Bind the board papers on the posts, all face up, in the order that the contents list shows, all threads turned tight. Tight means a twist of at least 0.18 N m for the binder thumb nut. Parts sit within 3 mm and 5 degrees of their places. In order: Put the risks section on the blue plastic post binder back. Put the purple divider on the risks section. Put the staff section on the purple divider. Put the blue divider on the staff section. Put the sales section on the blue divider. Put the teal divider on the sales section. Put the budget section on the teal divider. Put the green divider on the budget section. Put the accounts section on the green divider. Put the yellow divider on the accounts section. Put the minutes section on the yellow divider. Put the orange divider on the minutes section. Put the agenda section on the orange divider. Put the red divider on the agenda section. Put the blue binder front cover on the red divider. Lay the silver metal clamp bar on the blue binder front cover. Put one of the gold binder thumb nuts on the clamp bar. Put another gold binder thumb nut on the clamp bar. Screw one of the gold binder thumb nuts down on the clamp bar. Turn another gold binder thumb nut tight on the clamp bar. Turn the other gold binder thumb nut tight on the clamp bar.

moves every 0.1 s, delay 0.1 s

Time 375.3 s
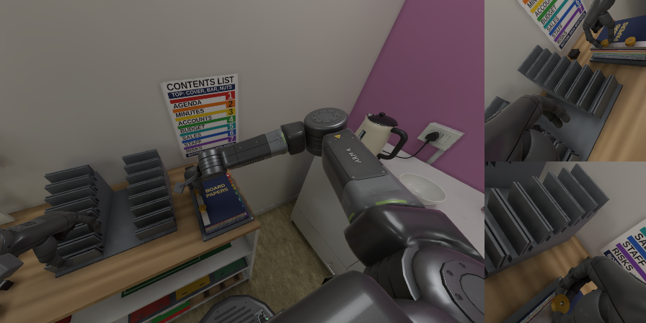C542 R461627348500600500428500570017t514529624i525562626m506562625r490543556l478542551e555556338 L405605291500600500489500401062t515492624i524415625m506415625r490459566l479461560e369549196

R500499500500525500500e481503500
R500499500500525500500
R500499500500525500500
R500499500500523500500t511524492i497487495
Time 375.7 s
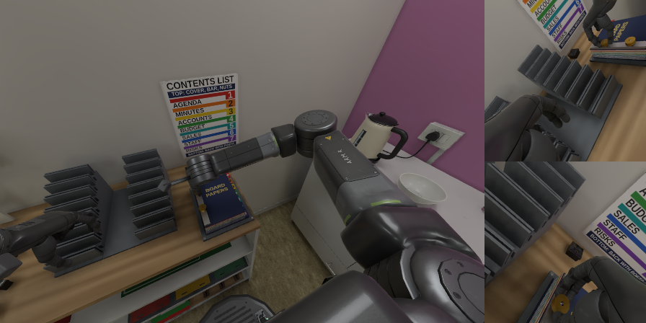C542 R461626347500600500455500589017t514529624i525562626m506561625r490543556l478542551e549557338 L405605291500600500489500401062t515492624i524415625m506415625r490459566l479461560e370548196

R501499500500518500500e482501498
R501499500500513500500
R501499500500510499500
R501499500499509499500
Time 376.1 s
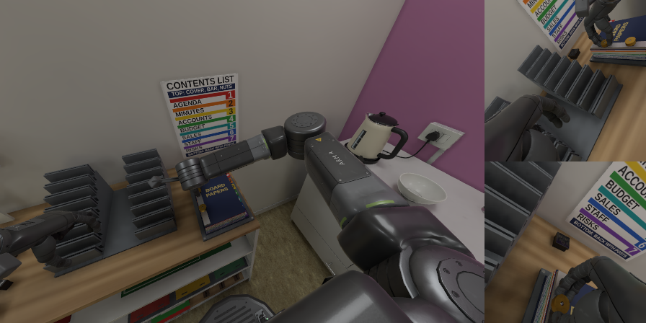C542 R462626347499600500479499598017t514529624i525561626m506561625r490543556l478542551e543558337 L405605291500600500489500401062t515492624i524415625m506415625r490459566l479461560e370548196

R501499501499508500500
R501499500500508500500
R501499500500508500500
R500499500500509500500
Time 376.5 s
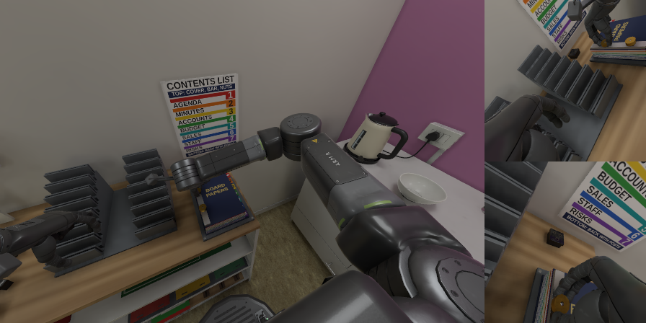C542 R462626347499600500489500599017t514529625i525561626m506561625r490543556l478542551e541559337 L405605291500600500489500401062t515492624i524415625m506415625r490459566l479461560e370548196

R501499501500509500500
R501499500500509500500
R501499500500508500500
R501499501499509500500
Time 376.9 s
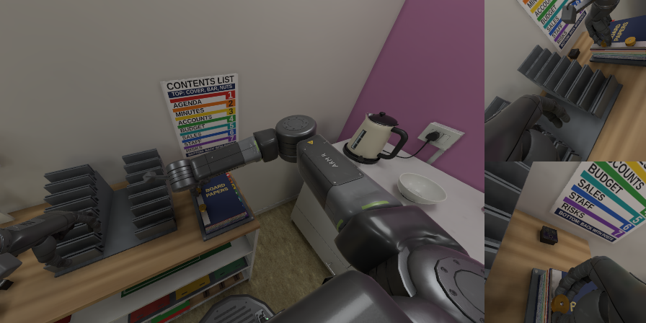C542 R462626348499600500501500600017t514529625i525561626m506561625r490543556l478542551e538560337 L405605291500600500489500401062t515492624i524415625m506415625r490459566l479461560e370548196

R501499501499515499500e486500497
R501499501500521499500
R501499501500524500500
R501499501500524500500
